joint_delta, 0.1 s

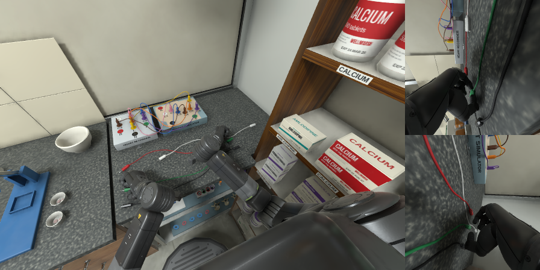R joints 13 14 -25 108 -40 -93 6, 447 -304 25, -4 -75 -67, 99 -12 7, 11, tips 17 28 107, 18 66 107, 6 43 75, -10 40 66, -21 39 60. L joints 6 4 -44 111 -52 -95 8, 389 144 3, 14 73 -67, -99 12 -7, 1, tips 17 -34 106, 19 -58 108, 7 -43 68, -10 -40 60, -21 -39 54. Torso joints 381. Base. Camera 64 -30 572, 62 -25 -74, -37 -93 0

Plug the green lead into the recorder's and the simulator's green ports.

R500500500500500500500501t500500500i500500500m500500500r500500500l500500499 L499500499500500498499499t501492496i501509495m500500497r500499497l500500498 B500500500
